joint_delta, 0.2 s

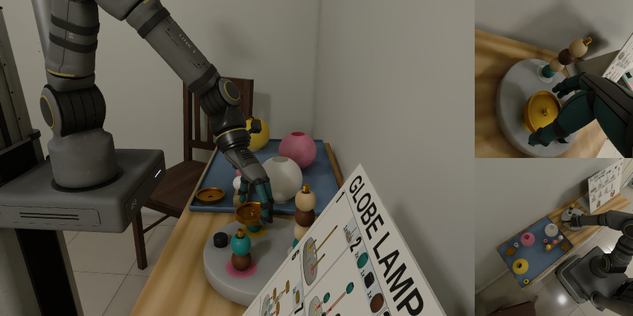R joints 38 16 38 130 -77 39 115, 436 -87 77, -1 0 -100, 58 -81 0, 75, tips 12 -4 104, 18 84 105, 3 83 105. Torso joints 505. Base. Camera 479 -659 410, -12 92 -38, 99 12 -3

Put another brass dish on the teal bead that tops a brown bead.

R536413529499627469348506t500495500i500504500m500505500 B500500500
